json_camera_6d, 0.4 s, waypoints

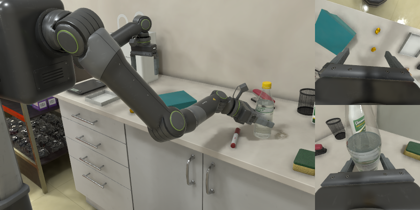R 410 55 1113, 93 33 18, 5 39 -92, 74. L -56 -157 1339, 5 92 38, -85 -16 51, 110. Camera 571, -5 -92 -39
{"right": {"position": [0.410, 0.055, 1.113], "rotation": [0.371, -0.862, -0.344, 0.045, 0.387, -0.921], "gripper": 0.074}, "left": {"position": [-0.056, -0.157, 1.339], "rotation": [-0.531, 0.351, -0.771, -0.846, -0.165, 0.508], "gripper": 0.110}}

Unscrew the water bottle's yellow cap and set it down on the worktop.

{"right": {"position": [0.410, 0.055, 1.113], "rotation": [0.371, -0.862, -0.345, 0.045, 0.388, -0.921], "gripper": 0.069}, "left": {"position": [-0.056, -0.157, 1.339], "rotation": [-0.532, 0.352, -0.770, -0.845, -0.164, 0.509], "gripper": 0.110}}
